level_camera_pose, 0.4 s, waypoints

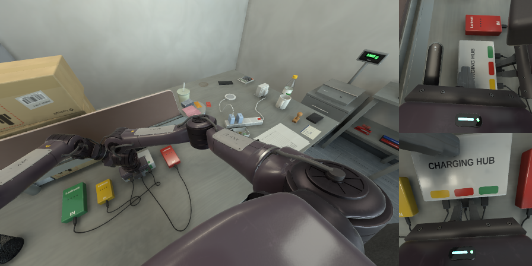R -291 631 298, -7 99 12, 84 -1 54, 15. L -358 595 376, 51 80 32, 50 3 -87, 0. Base. Camera 667, 0 73 68, 100 0 0
R427658324493599512584499554015 L411649344551580532550503413000 B500500500

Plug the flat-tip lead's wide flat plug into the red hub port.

R427658325492599513584500554025 L411650344551580531550502413000
